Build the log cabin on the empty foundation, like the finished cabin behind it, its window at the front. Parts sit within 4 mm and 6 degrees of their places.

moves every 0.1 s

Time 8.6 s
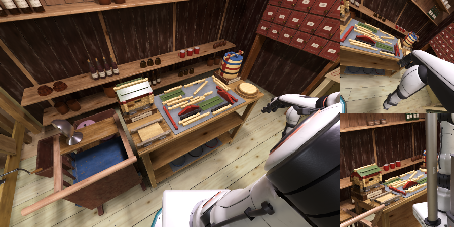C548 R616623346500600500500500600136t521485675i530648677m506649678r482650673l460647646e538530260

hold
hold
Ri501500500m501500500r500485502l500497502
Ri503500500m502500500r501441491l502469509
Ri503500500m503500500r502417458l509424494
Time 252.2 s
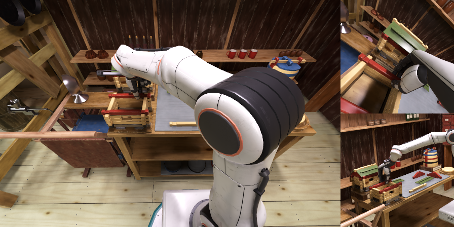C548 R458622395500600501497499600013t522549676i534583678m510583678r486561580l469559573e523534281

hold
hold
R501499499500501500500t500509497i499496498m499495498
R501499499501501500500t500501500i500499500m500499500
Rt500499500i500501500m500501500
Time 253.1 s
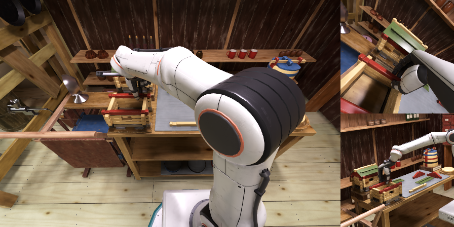C548 R458622395500600502497498600020t522546677i534587678m509586678r486561580l469559573e523534280

Rt500496500r500497509l501497508
Rr500499507l500499506
R501496499t500501500i500499500m500500499r500499504l500499503
R501486499t500501500i500499500m500499500r500500503l500500502
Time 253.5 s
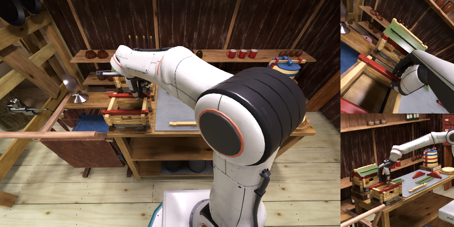C548 R458621395500600502497498600026t521543677i534590678m509590678r486559587l469557579e524534280

R506477499
R521476500r500500503l501500502
R536482501r500500503l501500502
R548493501l501500502
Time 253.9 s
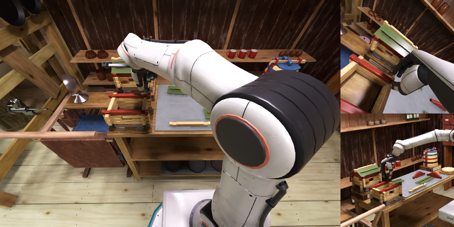C548 R468613396500600502497498600025t522543677i534590678m509590678r486558591l469556582e528532276

R553501501r500499502l500500502
R555506501499501499500r500499502l500499502
R554506502
R554507504l501499501
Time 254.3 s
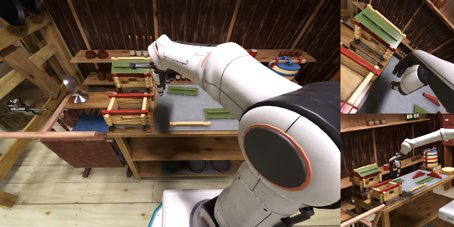C548 R492616397500600501498499600025t522543677i534590678m509590678r486557594l469555584e534531269

R554507504500501500500
R554507505500502500500
R554507506500502499500
R553506507
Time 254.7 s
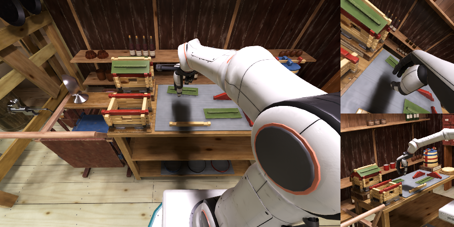C548 R515619399499600501500499600025t521543677i534590678m509590678r486557594l470555584e537530267

R553506508500501499500
R553507509
R552507511500501499500
R553507512499502499500
